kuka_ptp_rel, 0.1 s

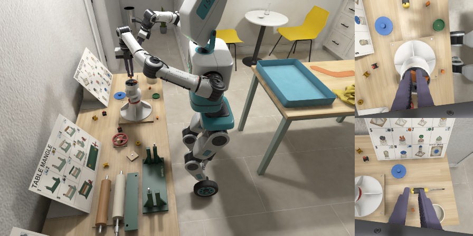R joints 117 63 -88 115 -91 95 59, 479 -301 1110, 43 -6 -90, -14 -99 0, 21. L joints 107 -9 -85 51 -79 102 -24, 498 -71 1074, 0 0 -100, -100 -8 0, 11. Torso joints 350. Base. Camera 269 1071 1791, -4 -72 -69, -100 5 1

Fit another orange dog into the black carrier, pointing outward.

L: PTP_REL {A1 -0.22, A2 0.19, A3 -0.08, A4 0.49, A5 -0.08, A6 -0.21, A7 0.25}
L: GRIP(0.0)
